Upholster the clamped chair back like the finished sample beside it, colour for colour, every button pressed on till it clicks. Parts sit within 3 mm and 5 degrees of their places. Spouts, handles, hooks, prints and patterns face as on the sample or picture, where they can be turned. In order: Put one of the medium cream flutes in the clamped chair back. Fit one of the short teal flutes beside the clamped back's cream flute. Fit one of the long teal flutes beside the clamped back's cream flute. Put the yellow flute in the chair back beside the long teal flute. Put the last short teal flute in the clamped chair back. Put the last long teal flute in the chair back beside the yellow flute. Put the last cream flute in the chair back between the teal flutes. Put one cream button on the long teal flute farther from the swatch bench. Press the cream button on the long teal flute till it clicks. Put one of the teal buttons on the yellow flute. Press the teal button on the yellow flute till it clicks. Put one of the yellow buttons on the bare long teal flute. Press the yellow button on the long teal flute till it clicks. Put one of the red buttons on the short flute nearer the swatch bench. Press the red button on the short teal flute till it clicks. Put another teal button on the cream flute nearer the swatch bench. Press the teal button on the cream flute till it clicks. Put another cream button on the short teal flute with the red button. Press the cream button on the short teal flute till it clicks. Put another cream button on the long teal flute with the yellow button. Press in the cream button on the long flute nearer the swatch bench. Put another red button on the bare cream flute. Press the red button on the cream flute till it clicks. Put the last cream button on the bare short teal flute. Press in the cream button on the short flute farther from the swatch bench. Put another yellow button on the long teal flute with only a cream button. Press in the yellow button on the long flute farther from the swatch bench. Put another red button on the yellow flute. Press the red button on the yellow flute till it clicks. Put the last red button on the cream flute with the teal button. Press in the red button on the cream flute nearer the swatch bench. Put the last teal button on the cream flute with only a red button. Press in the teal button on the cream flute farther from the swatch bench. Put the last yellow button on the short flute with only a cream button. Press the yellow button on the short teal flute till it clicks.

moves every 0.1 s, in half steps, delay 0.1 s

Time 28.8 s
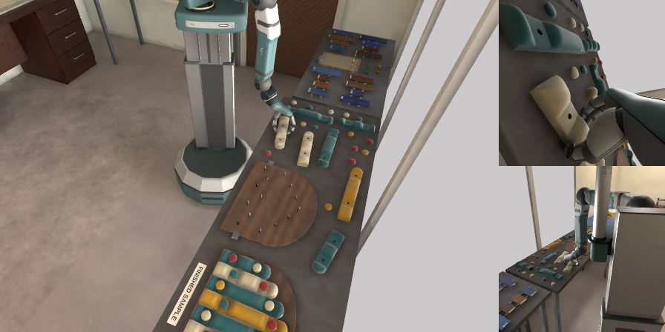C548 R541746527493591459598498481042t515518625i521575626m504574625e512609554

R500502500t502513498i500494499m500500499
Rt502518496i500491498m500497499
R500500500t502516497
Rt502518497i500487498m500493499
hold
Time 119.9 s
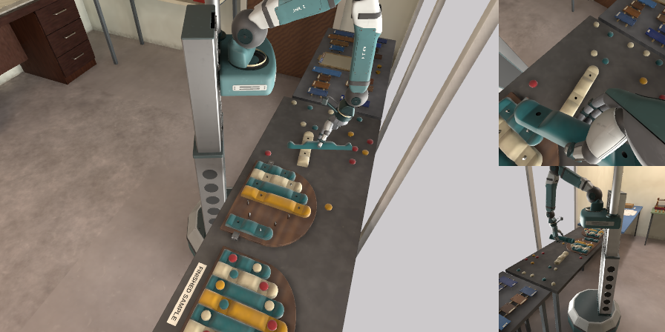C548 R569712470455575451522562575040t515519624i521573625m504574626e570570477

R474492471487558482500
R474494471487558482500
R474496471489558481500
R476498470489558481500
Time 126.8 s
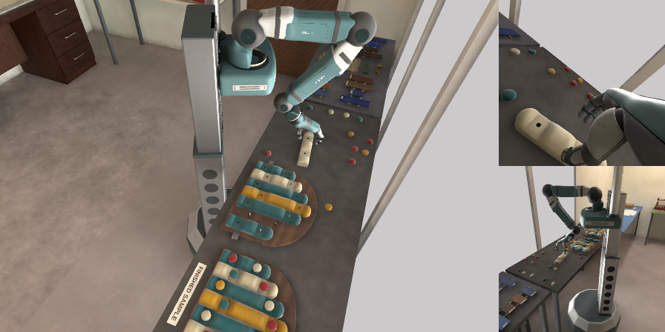C548 R566732499508599515596497474057t515511624i521583625m504582625e584609492

hold
R500516500
R500534500
R500546500
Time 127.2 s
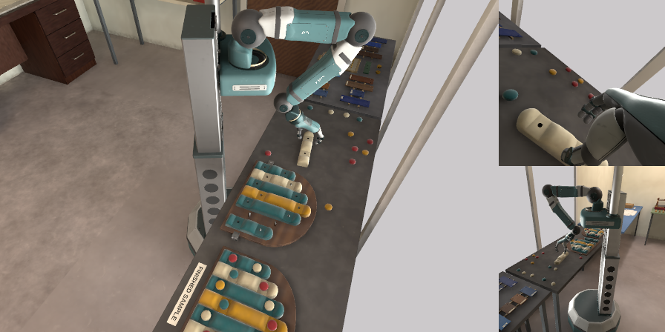C548 R566733499508599515597496474057t515511624i521583625m504582625e584611492

R500548500
R500540500
R500530500t500507500i500494500m500494500
R500518500t500513500i500488500m500488500
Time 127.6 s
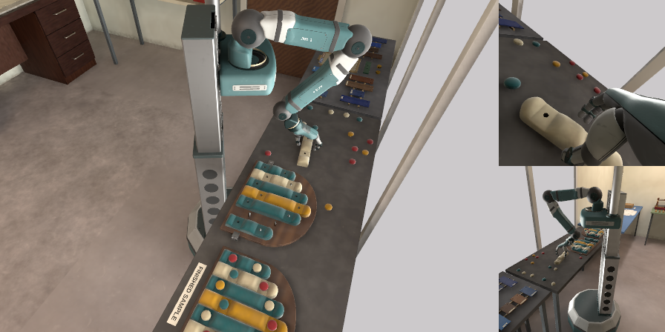C548 R566743499508599515597496474057t515511624i521583625m504582625e584620492

R500508500t500513500i500488500m500488500
Rt500501500i500499500m499500500
R500502500t500506499i499498499m500500499
Rt501514497i499494498m500498498
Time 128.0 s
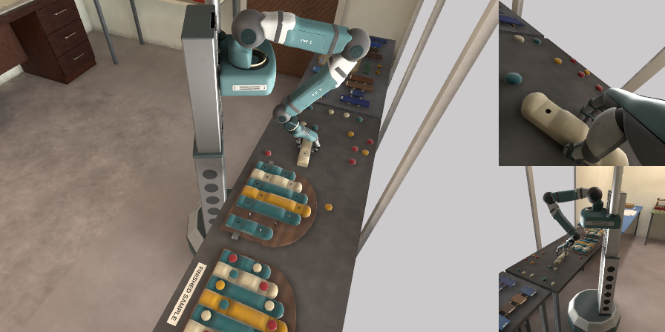C548 R566745499508598515597496474042t515517625i522574626m504575626e584623492

R500500500t501518496i499490498m500495498
Rt501516497
Rt501517497i500487498m500492499
hold
Ri500488498
R500498500
R500486500
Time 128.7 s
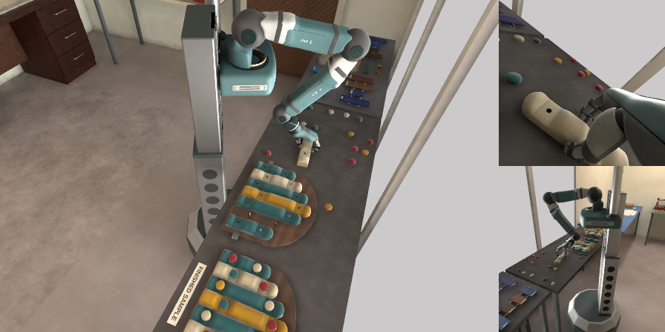C548 R566745499508599515597497474040t515519624i521574625m504575625e584623492

R499468498
R500440496500502500500
R502424483500508500500
R505444444500524500500
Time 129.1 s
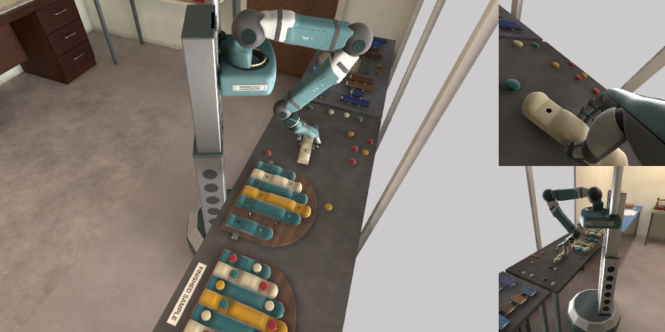C548 R566738499508599515596496474040t515519624i521574625m504575625e584616492

R510474404500540500500
R504490382500546500500
R492496378500548500500
R477500379500548500500
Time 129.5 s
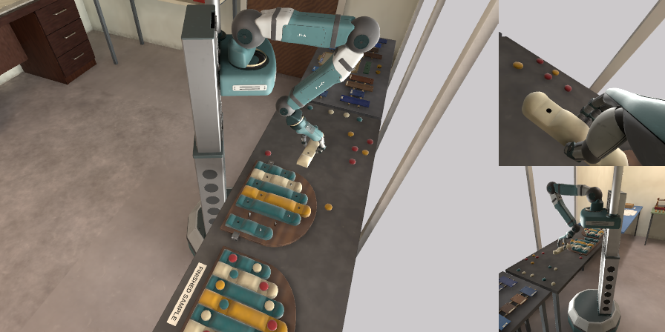C548 R567730481511598513587497450040t515519624i521574625m504575625e580605471

R468500380498548501500
R457500381498546501500t500518496
R446502386498546501500
R436500392498546501500
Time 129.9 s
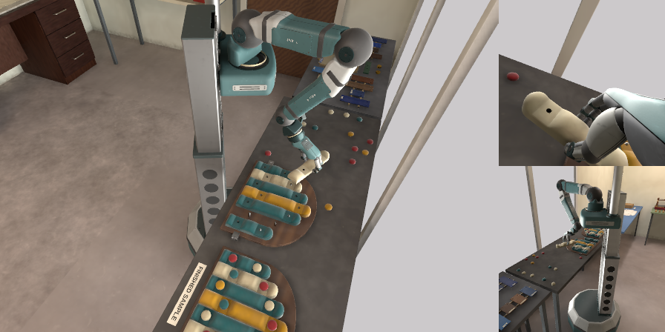C548 R561730456515598509564497423040t515519624i521574625m504575625e566602445

R427500397498546501500
R418500404498544501500
R411500413498544501500
R409500425500540500500
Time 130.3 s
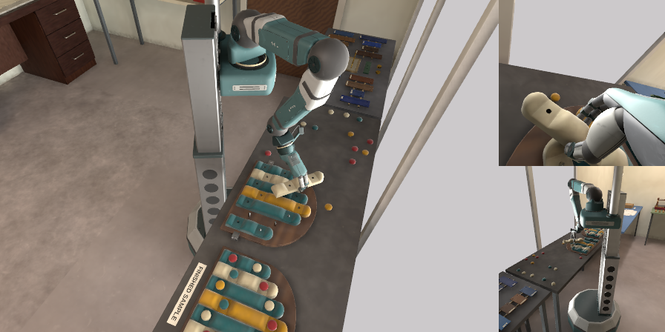C548 R547730434517598503535497406040t514519624i521574625m504575625e545600426

R416500438500536500500
R436500456498526501500
R456500472498516501500
R477500488
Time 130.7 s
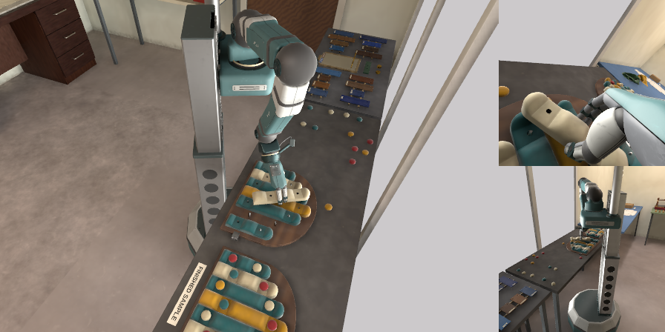C548 R530730421518598499509497400040t514519624i521574625m504575625e525598417

R491500496
hold
hold
B500500499
B503500492
